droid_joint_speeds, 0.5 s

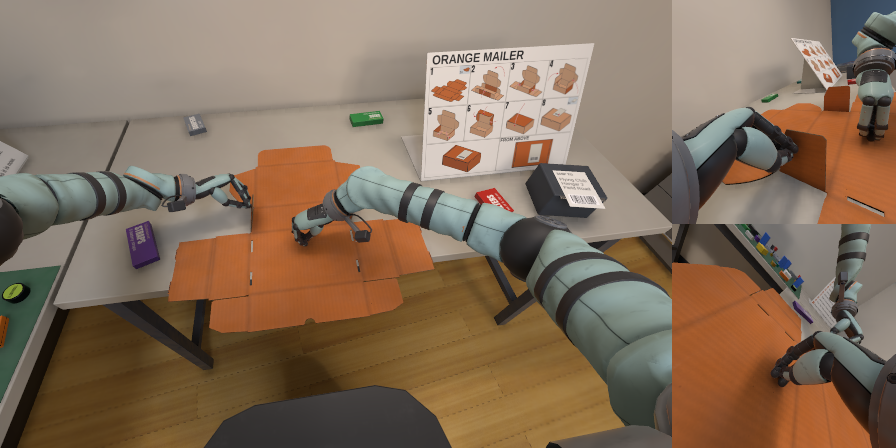R joints 55 30 -60 73 109 -53 -39, 496 -4 12, 2 18 -98, 10 98 18, 0, tips 11 46 102, 18 38 101, 3 35 101. L joints 80 37 -119 48 19 53 85, 588 118 53, -22 -60 -77, -76 60 -25, 0, tips 9 -38 101, 19 -38 104, 3 -43 106. Torso joints 286. Base. Head -8 49. Camera 111 -10 586, 59 -10 -80, -15 -99 1

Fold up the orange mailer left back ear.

[0.00, 0.00, 0.00, 0.00, 0.00, 0.00, 0.00, 1.00, 0.008, 0.047, -0.028, -0.005, -0.029, -0.012, 0.003, -0.015, -0.010, 0.03, -0.28, -0.06, -0.31, -0.31, 0.15, -0.29, 1.00, 0.000, 0.000, 0.000, 0.000, 0.000, 0.000, 0.000, 0.000, 0.000, 0.000, 0.000, 0.000, 0.000, 0.00, 0.00]
